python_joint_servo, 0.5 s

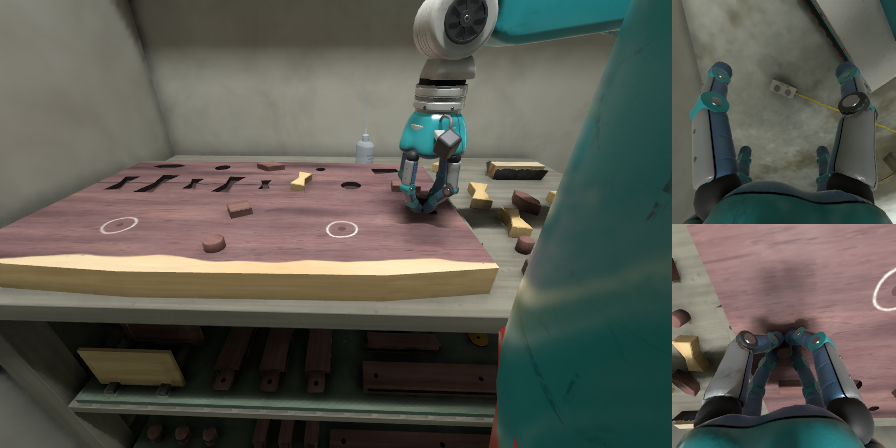R joints -15 87 3 134 79 -83 56, 256 -437 864, -1 -1 -100, 96 -28 0, 9, tips 0 -10 122, 11 0 123, 0 12 123, -12 0 122. L joints -11 32 -55 56 -162 23 -49, 44 375 378, 0 0 -100, 0 -100 0, 126, tips 0 73 123, 73 0 123, 0 -73 123, -73 0 123. Torso joints 423. Base. Head -52 30. Camera 132 -71 1040, 53 -68 -50, -79 -61 0
right.servo_j([-0.269, 1.515, 0.060, 2.343, 1.376, -1.450, 0.981])
right.gripper.move(0.009)
right.move_thumb(0.000, -0.010, 0.122)
right.move_index(0.011, 0.000, 0.123)
right.move_middle(0.000, 0.012, 0.123)
right.move_ring(-0.012, 0.000, 0.122)
left.servo_j([-0.194, 0.557, -0.962, 0.979, -2.825, 0.408, -0.861])
left.gripper.move(0.126)
left.move_thumb(0.000, 0.073, 0.123)
left.move_index(0.073, 0.000, 0.123)
left.move_middle(0.000, -0.073, 0.123)
left.move_ring(-0.073, 0.000, 0.123)
torso.move(0.423)
base.move(0.000, 0.000, 0.000)
head.move(-0.909, 0.527)

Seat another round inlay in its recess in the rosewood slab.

right.servo_j([-0.253, 1.494, 0.008, 2.334, 1.337, -1.435, 0.980])
right.gripper.move(0.000)
right.move_thumb(0.000, 0.007, 0.111)
right.move_index(-0.015, 0.000, 0.106)
right.move_middle(0.000, -0.014, 0.105)
right.move_ring(0.012, 0.000, 0.106)
